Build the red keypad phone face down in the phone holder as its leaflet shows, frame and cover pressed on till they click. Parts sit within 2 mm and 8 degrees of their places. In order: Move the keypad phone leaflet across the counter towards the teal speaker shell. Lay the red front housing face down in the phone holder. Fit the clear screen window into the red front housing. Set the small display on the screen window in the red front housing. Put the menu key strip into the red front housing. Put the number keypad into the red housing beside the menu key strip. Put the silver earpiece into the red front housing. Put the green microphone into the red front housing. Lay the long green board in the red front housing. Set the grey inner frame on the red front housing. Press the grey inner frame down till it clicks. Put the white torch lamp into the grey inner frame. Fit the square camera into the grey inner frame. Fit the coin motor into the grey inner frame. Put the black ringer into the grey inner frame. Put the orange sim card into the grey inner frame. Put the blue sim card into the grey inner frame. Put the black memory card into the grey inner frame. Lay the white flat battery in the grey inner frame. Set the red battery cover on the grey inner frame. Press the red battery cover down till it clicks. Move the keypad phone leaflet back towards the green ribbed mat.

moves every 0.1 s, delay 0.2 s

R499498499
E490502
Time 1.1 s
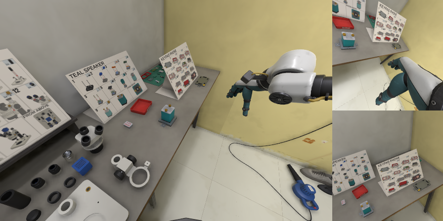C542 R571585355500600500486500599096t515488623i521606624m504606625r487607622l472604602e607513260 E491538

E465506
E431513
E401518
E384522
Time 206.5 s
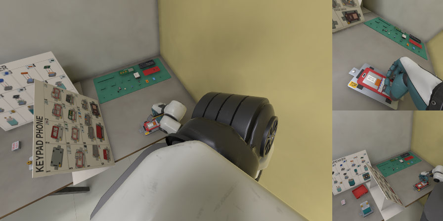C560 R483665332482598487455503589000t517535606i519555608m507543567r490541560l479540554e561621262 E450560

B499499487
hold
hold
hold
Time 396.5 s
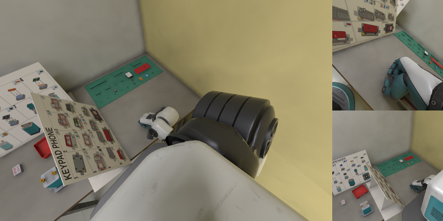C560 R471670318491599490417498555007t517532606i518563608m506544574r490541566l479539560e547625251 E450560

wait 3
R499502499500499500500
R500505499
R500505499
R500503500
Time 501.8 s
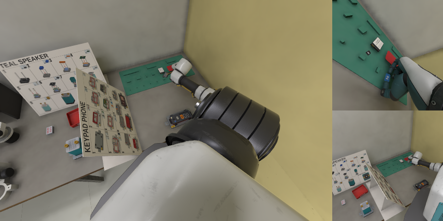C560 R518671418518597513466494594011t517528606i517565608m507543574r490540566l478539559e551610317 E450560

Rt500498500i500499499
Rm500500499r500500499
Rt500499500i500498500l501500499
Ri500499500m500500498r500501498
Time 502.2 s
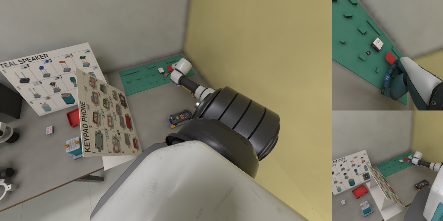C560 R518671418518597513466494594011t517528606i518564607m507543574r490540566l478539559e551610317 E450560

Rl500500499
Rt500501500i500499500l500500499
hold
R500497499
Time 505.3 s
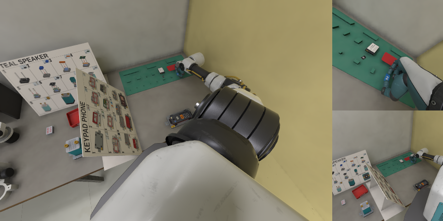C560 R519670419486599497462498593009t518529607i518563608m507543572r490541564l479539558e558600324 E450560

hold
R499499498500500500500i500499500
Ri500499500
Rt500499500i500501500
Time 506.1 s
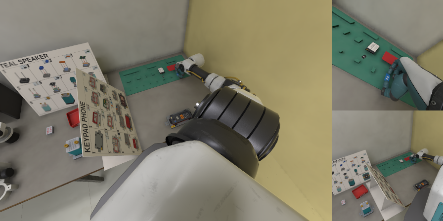C560 R519671418486599497463497593014t518526606i518566608m507543572r490541564l479539558e558600323 E450560

Ri499501500m500500502r500500502
Rl500500501
Rl500500501
Rr500499501
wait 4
R500493499500502500500t499502500i500499500
R500488499500504500500t500503499i501497499m500500498r500501498l501500499
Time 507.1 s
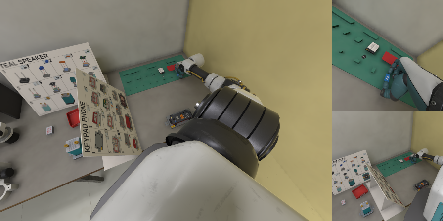C560 R519671419486599497463497593015t518525607i517568608m507543574r490540566l478539559e558600323 E450560

R499489498500510501500t500501500i500499500m500501501r500500499l501500500
R499494497500515501500t500502499i500498499m500500499r500500498l500500499
R499497498500518501500t500499500i500499500m500500501r500500501l500500501
R499497499500519501500t500501500i500498500m500500499r500500499l500500499
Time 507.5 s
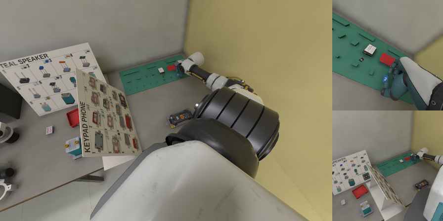C560 R519667418485599499475497597013t517527606i517566607m507544573r490540565l479539559e560600322 E450560

R499497499500519502500t500502501i500499501m499500501r500500501l500500501
R499498498500519501500t500502500i500499500m499500500r499500500l501500500
R498498498500519501500t500501500m500500501r500500501l500500501
R498497499500519501500t500502499i500497499m500500499r500500499l500500499
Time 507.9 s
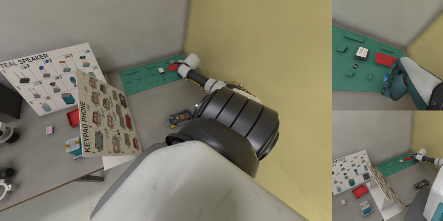C560 R519667418483599503502497600010t517529606i518564608m506543573r490540565l479539559e559603319 E450560

R499498499500518501500t500501500i500500501m500500501r500500501l500500501
R499498499500519501500
R499498498500519501500i500501500r500500501
R499498498500519501500t500499500
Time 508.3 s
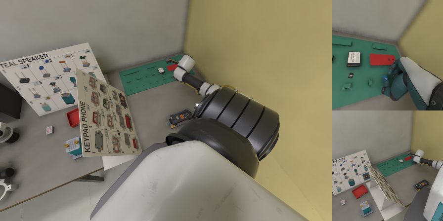C560 R519667419483598508529498596008t517530606i518564608m506543574r490540566l479539560e554607318 E450560

R499499498500518500500
R499499499500518500500
R499499499500519500500
R499500498500519500500
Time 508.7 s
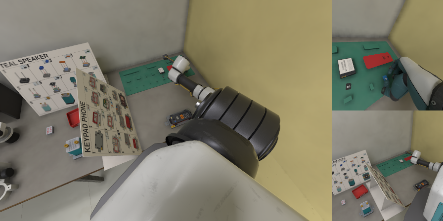C560 R519667419485598512553498585009t517530606i518564608m506543574r490540566l479539560e548611318 E450560

R499500498500518499500
R499500499500518499500
R499500499500518499500
R499500499501519500500
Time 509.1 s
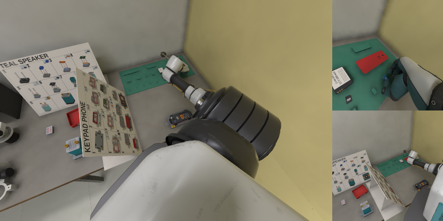C560 R519667418489598516574498567009t517530606i518564608m506543574r490540566l479539560e538613319 E450560

R500500498501519500500
R499500498500519500500
R499499499500519499500
R499499499500518499500
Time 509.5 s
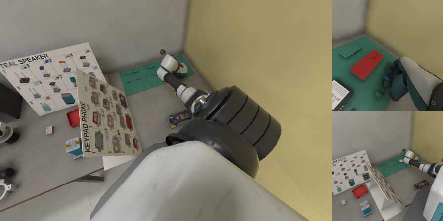C560 R519668418493598519589498545009t517530606i518564608m506543574r490540566l479539560e528613322 E450560

R500499498500511499500
hold
hold
R500497499
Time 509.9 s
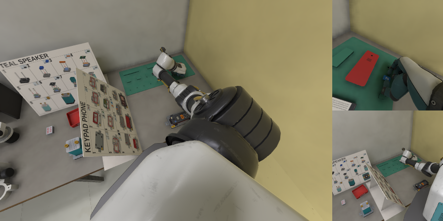C560 R519669418497598519596497529009t517530606i518564608m506543574r490540566l479539560e521611324 E450560

hold
hold
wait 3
R501502499500500501500
R502506498
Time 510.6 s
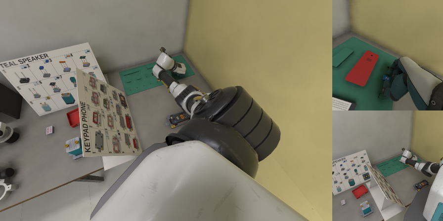C560 R519668418497598519596497529009t517530606i518564608m506543574r490540566l479539560e521611324 E450560

R501505498
hold
hold
Rt500505500i500495500
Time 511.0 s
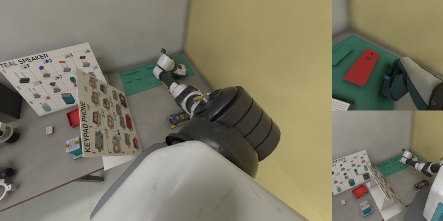C560 R519671418497598519596498529009t517530606i518564608m506543574r490540566l479539560e520611324 E450560

hold
Ri500495500
Ri500497500
Rt500497500i500499500
Ri500499499m500500499r500500498l500500499
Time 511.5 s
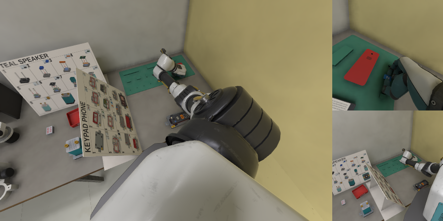C560 R519671418497598519596498529003t517534606i518560608m506543574r490540566l479539560e520611324 E450560

Rt500499500i500498499m500500498l500500498
hold
Rt500504500i500499500m500501501r500500501l500500501
Rt500501500r500500501l500500501
Rm500501500r500501500l501500500
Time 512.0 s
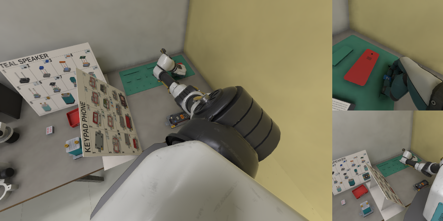C560 R519671418497598519596498529004t517533606i518559608m506544573r490541565l479539559e521611324 E450560

Rm500500499r500501499l501500499
Ri500498499m500500498r500500498l500500498
hold
R500496499l500500499
R500494499i500499500
R500493499t500501499
R500494498
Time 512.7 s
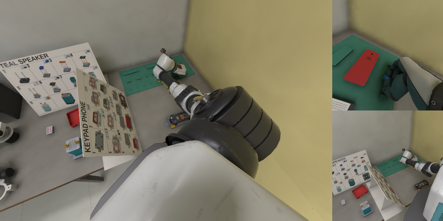C560 R519670418497598519596498529003t517533606i518558607m506544571r490540563l479539557e521611324 E450560

R500496498
R500497499
hold
hold
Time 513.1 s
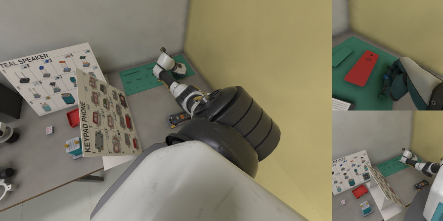C560 R519669418497598519596498529003t517533606i518558608m506544571r490540563l479539557e521611324 E450560

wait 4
R500494498
R500489498
R500487497
R501489494
R502492488
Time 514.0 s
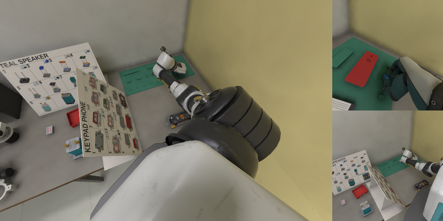C560 R519666418496598519596498529003t517533606i518558608m506544571r490540563l479539557e523611324 E450560

R502494481
R502497475
R503498473
R503498472
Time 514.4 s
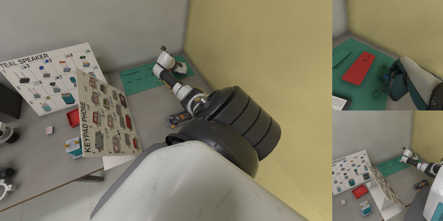C560 R520664413497598519596497529003t517533606i518558608m506544571r490540563l479539557e530614320 E450560

R503498472499499501500
R503498471
R503499471
R502499472
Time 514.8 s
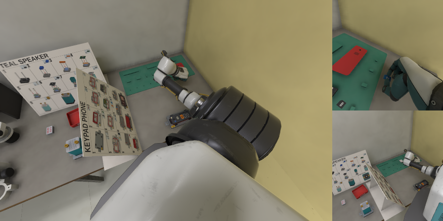C560 R521664402496598519595498530003t517533606i518558608m506544571r490540563l479539557e540617313 E450560

R502499473
R502498472
R502498472
R502499472499500500500
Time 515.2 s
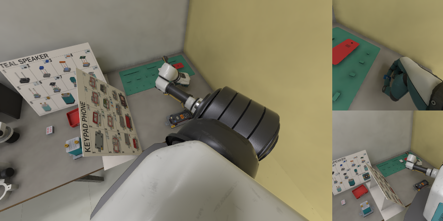C560 R522664390496598519595498530003t517533606i518558608m506544571r490540563l479539557e548618306 E450560

R502499472
R502499472
R502499473
R502499473
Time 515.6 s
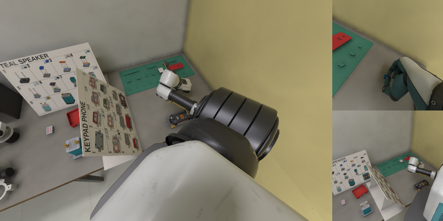C560 R523664379495598519595499530003t517533606i518558608m506544571r490540563l479539557e554619300 E450560

R502499472
R502499472499499500500
R502499472
R502499473
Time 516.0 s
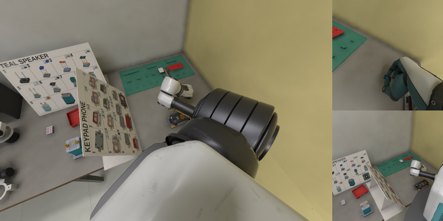C560 R524664367495598518595499530003t517533606i518558608m506544571r490540563l479539557e559619292 E450560

R502499473
R501499472
R501499472
R500499472
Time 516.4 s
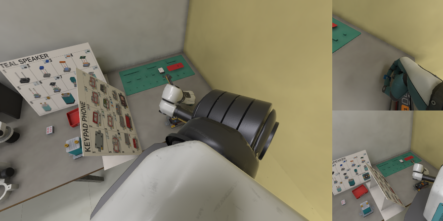C560 R525664355495598518595499531003t517533606i518558608m506544571r490540563l479539557e561620283 E450560

R499499472500500498500
R497499473500500495500
R495499475500500494500
R494499480501500494500
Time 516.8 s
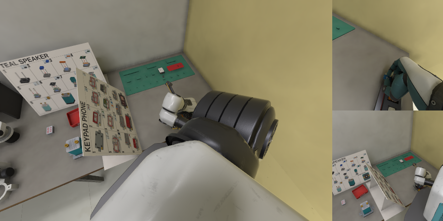C560 R525664345497598518595497531003t517533606i518558608m506544571r490540563l479539557e558623270 E450560

R495500486501500496500
R497501493500500498500
R499501498500500499500
hold
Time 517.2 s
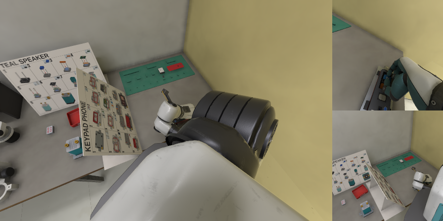C560 R524664337504598519595491531003t517533606i518558608m506544571r490540563l479539557e552625262 E450560

R499500500
hold
hold
hold
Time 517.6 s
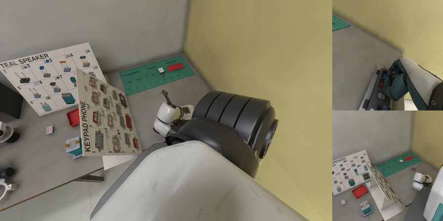C560 R524664337504598519595490531003t517533606i518558608m506544571r490540563l479539557e552625261 E450560

hold
R498499500
R498499501
hold
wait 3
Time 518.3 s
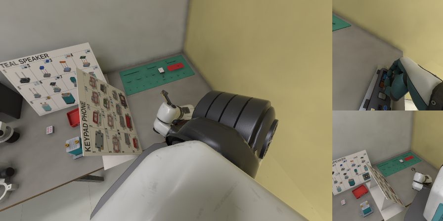C560 R524665337504598519595490531003t517533606i518558608m506544571r490540563l479539557e551626261 E450560

hold
hold
R499502499499500501500
R499504499498500502500
R499504500
R499502500
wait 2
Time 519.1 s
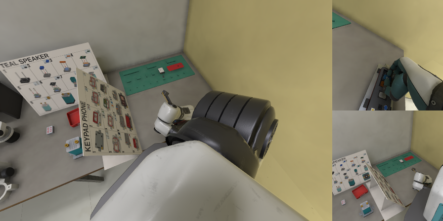C560 R524666337502599517595493531003t517533606i518558608m506544571r490540563l479539557e552625262 E450560

R499499500
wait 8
R498499500
R498500500
hold
hold
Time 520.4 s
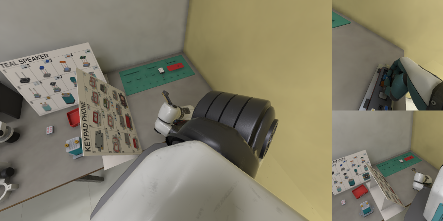C560 R524667337502599517595493531003t517533606i518558608m506544571r490540563l479539557e552625262 E450560

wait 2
Ri500499500
Rt500498500i500502500
Rt500496500i500503500
Rt500497500
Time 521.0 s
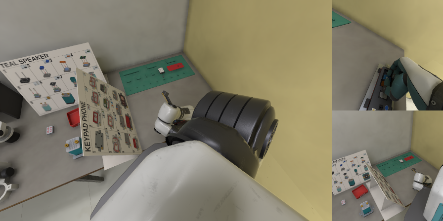C560 R524667337502599517595493531003t517533606i518558608m506544571r490540563l479539557e552625262 E450560

Rt500499500i499503500m500500501r500500501
R499496498
R500491495t500501501
R501490494i500501500l500500501
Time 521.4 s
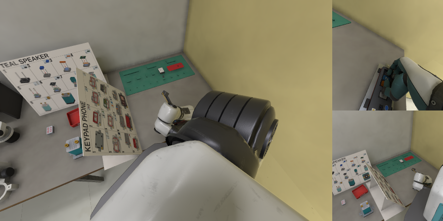C560 R524667337502599517595493531008t517530606i518562608m506544572r490540564l479539557e552625262 E450560

Rm500500501r500500501
Rm500500502l500500502
Rr500500501
hold
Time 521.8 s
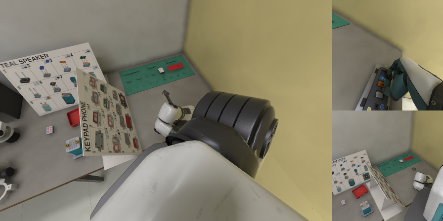C560 R525664336502599517595493531008t517531607i518563608m506544574r490540565l478539559e553625261 E450560

Rr500500501
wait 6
R496499512500500504500
R493499526501500508500
R487498540501500507500
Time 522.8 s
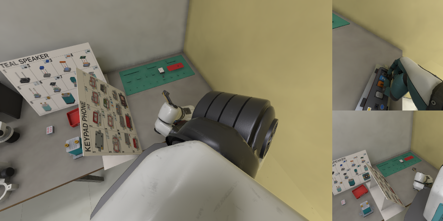C560 R524664337500599517595495531008t517531607i518563608m506544574r490540566l478539559e554625263 E450560

R482499546501501503500
R477498550501502501500
R477498550501503500500
R477498549
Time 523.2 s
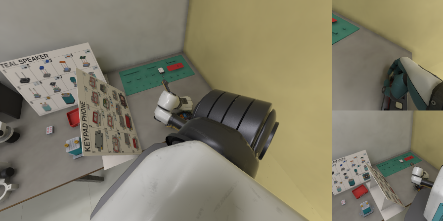C560 R517664358494598519596500529008t517531607i518563608m506544574r490540566l478539559e551625281 E450560

R478498550501502501500
R478498549501502501500
R478498550501502501500
R478499549501502500500
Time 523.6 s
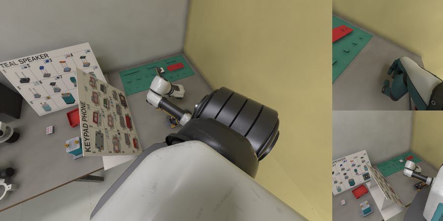C560 R510664377494598519596501526007t517531607i518563608m506544574r490540566l478539559e537625298 E450560

R478498549501502500500
R478498548501502500500
R479498547501502501500
R480499543
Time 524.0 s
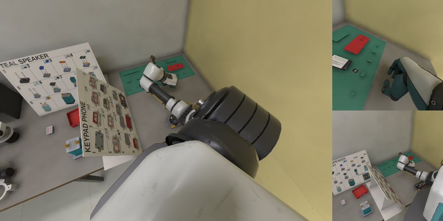C560 R500665400494598520597501523007t517531607i518563608m506544574r490540566l478539559e520620312 E450560

R482499539502501500500
R486504529502501500500
R492512516
R497515505
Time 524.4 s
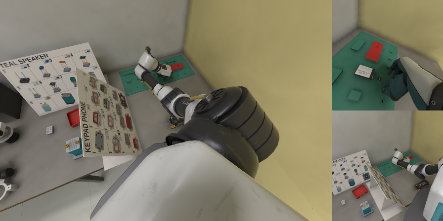C560 R494666415494598521598502521007t517531607i518563608m506544574r490540566l478539559e503608324 E450560

R499509500
R500502499
R500499498500500500500
hold
